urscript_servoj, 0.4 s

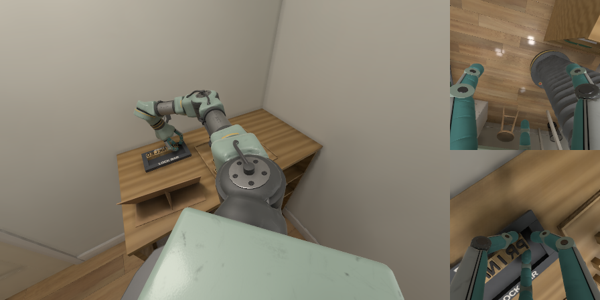R joints 82 62 -95 68 -140 111 -11, 462 -594 885, -21 -27 -94, -94 32 11, 28, tips 0 -22 146, 17 10 146, -20 15 147. L joints 103 39 -83 115 -117 124 -55, 423 161 1089, 0 0 -100, 0 -100 0, 142, tips 0 82 147, 71 -41 147, -71 -41 147. Torso joints 374. Base. Head -74 43. Camera 48 -81 1413, 20 -70 -68, -96 -27 0
servoj([1.4368, 1.0893, -1.6613, 1.1917, -2.4376, 1.9410, -0.1939]) # right
rq_move(204) # right
set_thumb([0.000, -0.022, 0.146]) # right
set_index([0.017, 0.010, 0.146]) # right
set_middle([-0.020, 0.015, 0.147]) # right
servoj([1.8035, 0.6772, -1.4414, 2.0056, -2.0429, 2.1628, -0.9600]) # left
rq_move(0) # left
set_thumb([0.000, 0.082, 0.147]) # left
set_index([0.071, -0.041, 0.147]) # left
set_middle([-0.071, -0.041, 0.147]) # left
set_torso([0.374])
set_base([0.000, 0.000, 0.0000])
set_head([-1.2924, 0.7514])

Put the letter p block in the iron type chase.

servoj([1.4402, 1.0893, -1.6635, 1.1884, -2.4356, 1.9447, -0.2018]) # right
rq_move(194) # right
set_thumb([0.000, -0.026, 0.146]) # right
set_index([0.020, 0.011, 0.146]) # right
set_middle([-0.023, 0.016, 0.147]) # right
set_base([0.000, 0.000, 0.0004])
